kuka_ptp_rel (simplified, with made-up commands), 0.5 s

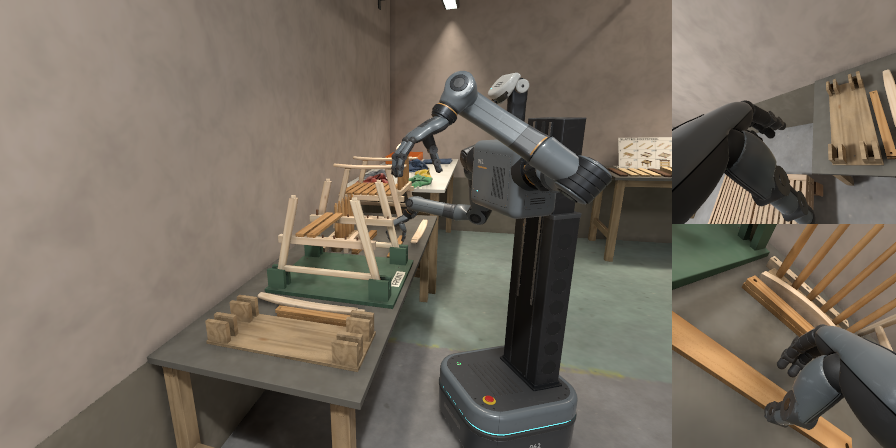R joints -22 15 49 98 39 -60 -22, 237 -662 32, 0 0 -100, 86 -51 0, 45, tips 16 16 124, 26 78 125, 6 78 125, -15 78 121. L joints 52 82 -11 119 81 -97 45, 530 294 549, 0 0 -100, -100 0 0, 96, tips 17 13 122, 29 -106 123, 6 -107 125, -18 -107 121. Torso joints 594. Base. Camera 940 1264 703, -18 -94 -27, -98 20 -4

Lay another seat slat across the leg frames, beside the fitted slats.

R: PTP_REL {A1 1.37, A2 -0.79, A3 -1.20, A4 -5.20, A5 -0.78, A6 4.73, A7 -1.64}
R: GRIP(45.6)
L: PTP_REL {A1 -0.08, A2 0.04, A3 0.08, A4 0.01, A5 0.03, A6 0.03, A7 -0.02}
